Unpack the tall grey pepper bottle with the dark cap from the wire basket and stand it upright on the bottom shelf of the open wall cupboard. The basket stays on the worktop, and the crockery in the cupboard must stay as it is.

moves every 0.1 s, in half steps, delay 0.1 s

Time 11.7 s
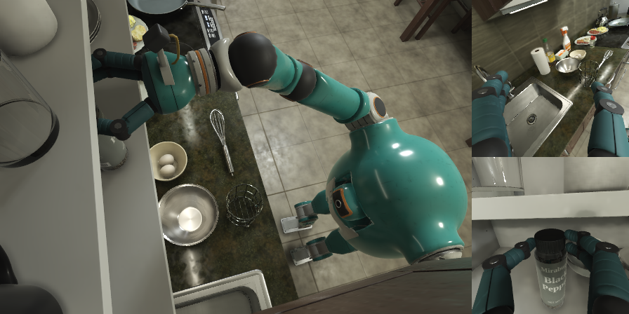C567 R457578296406502465465500594043t500470645i512529646m488531646e544633354 L568652224413531539548531582126t500575645i512426647m488426647e638699170

R502506499
R502508499
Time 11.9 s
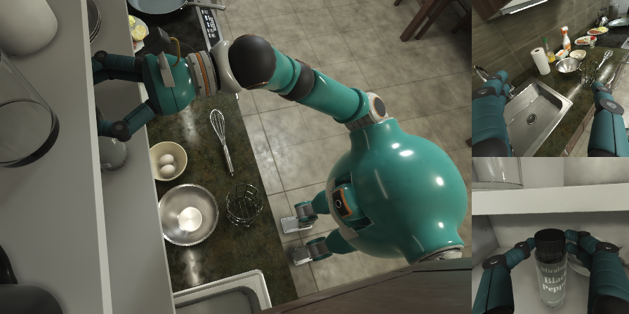C567 R457579296406502465465500594043t500470645i512529646m488531646e543634355 L568652224413531539548531582126t500575645i512426647m488426647e638699170

R500510500
R498498501
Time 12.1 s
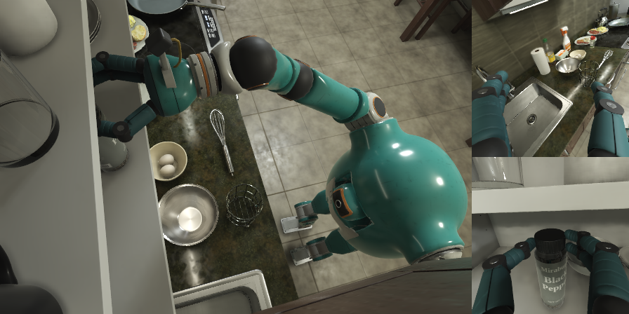C567 R458579296406501465465500594043t500470645i512529646m488531646e543634356 L568652224413531539548531582126t500575645i512426647m488426647e638699170

hold
R499500498
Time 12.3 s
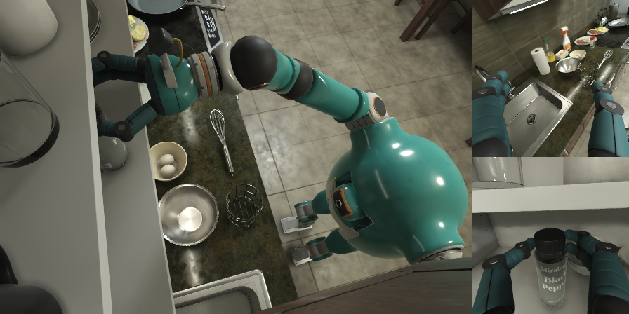C567 R457579297406501465465500594043t500470645i512529646m488531646e543634356 L568652224413531539548531582126t500575645i512426647m488426647e638699170

hold
hold
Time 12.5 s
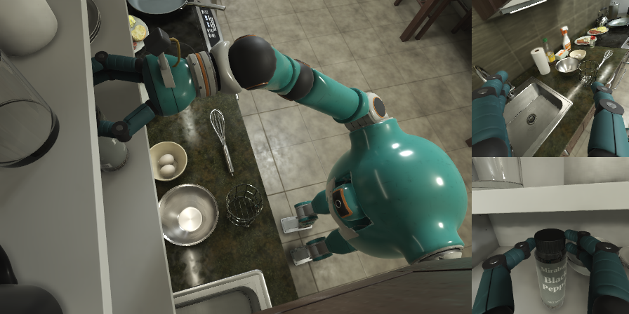C567 R457579296406502465465500594043t500470645i512529646m488531646e543634355 L568652224413531539548531582126t500575645i512426647m488426647e637699170

hold
Rt500509498i500493499m500493499
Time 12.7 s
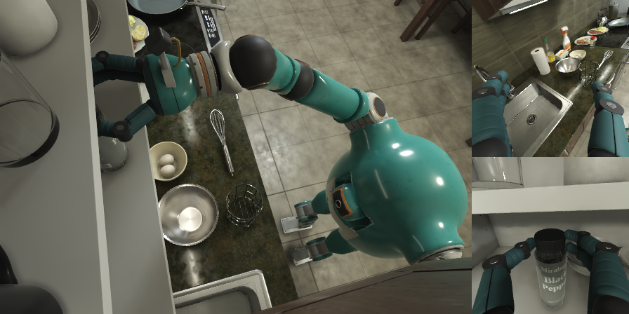C567 R457579296406502465465500594043t500470645i512529646m488531646e543634355 L568652224413531539548531582126t500575645i512426647m488426647e638699170

Rt500501500i500499500m500499500
R500500500t500499500i500501500m500501500
Rt500498500i500503500m500503500
Rt500497500i500504500m500504500
Rt500495500i500505500m500505500
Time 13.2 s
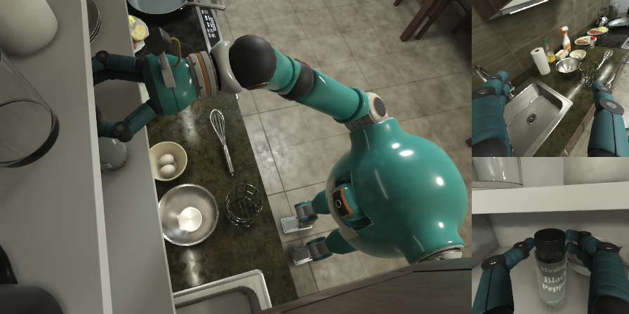C567 R457579296406502465465500594047t500467645i512531646m488533646e543634355 L568652224413531539548531582126t500575645i512426647m488426647e638699170

Rm500503500
Rt500497500i500503500
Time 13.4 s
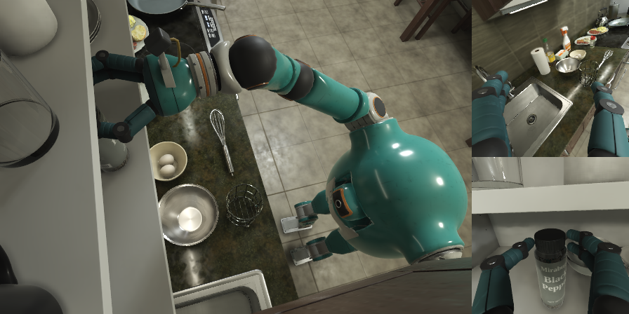C567 R457579296406502465465500594052t500465645i512534646m488536646e543634355 L568652224413531539548531582126t500575645i512426647m488426647e638699170

hold
Rt500499500
R503500501t500492500i500508500m500507500
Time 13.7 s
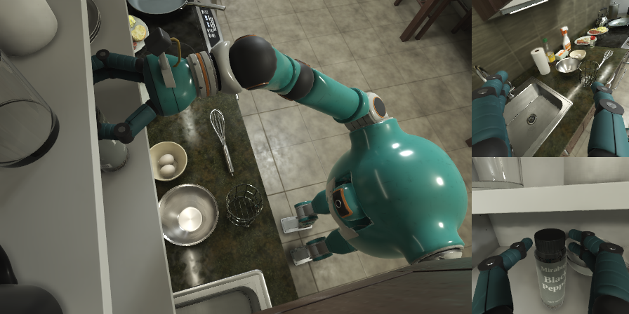C567 R457579296406502465465500594057t500463645i512536646m488537646e543634355 L568652224413531539548531582126t500575645i512426647m488426647e638699170

R506500503t500484500i500516500m500515500
R515500508t500485500i500515500m500515500
